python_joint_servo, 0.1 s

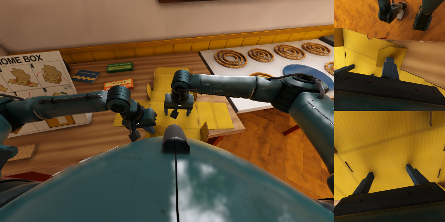R joints 73 20 -92 98 -112 83 -101, 428 -28 16, 9 0 -100, -1 100 0, 90. L joints 59 47 -82 128 67 -72 81, 320 78 37, 1 -34 -94, -3 94 -34, 0. Torso joints 373. Base. Head 3 55. Camera 100 4 490, 58 3 -81, 5 -100 0
right.servo_j([1.271, 0.353, -1.613, 1.705, -1.957, 1.448, -1.767])
right.gripper.move(0.090)
left.servo_j([1.031, 0.812, -1.427, 2.236, 1.178, -1.252, 1.413])
left.gripper.move(0.000)
torso.move(0.373)
base.move(0.000, 0.000, 0.000)
head.move(0.051, 0.953)

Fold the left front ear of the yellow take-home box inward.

right.servo_j([1.256, 0.360, -1.626, 1.697, -1.974, 1.425, -1.785])
left.servo_j([1.037, 0.763, -1.446, 2.211, 1.153, -1.300, 1.444])
